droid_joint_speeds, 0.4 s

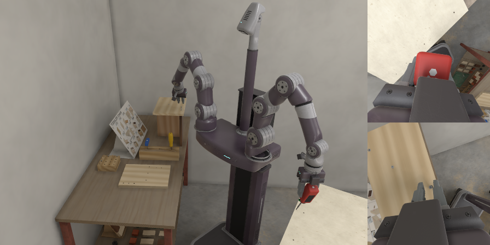R joints 102 10 30 100 -50 24 84, -103 -606 1107, -39 -31 -87, -61 79 -1, 22. L joints 85 2 25 121 1 31 -35, 87 469 1078, 1 1 -100, 77 -64 0, 46. Torso joints 807. Base. Camera 1106 875 1908, -57 -69 -45, -77 64 0

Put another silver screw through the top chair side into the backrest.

[0.00, 0.00, -0.06, 0.02, 0.10, 0.04, -0.11, 0.76, 0.00, 0.00, 0.00, 0.00, 0.00, 0.00, 0.00, 0.62, 0.000, 0.000, 0.000, 0.000]
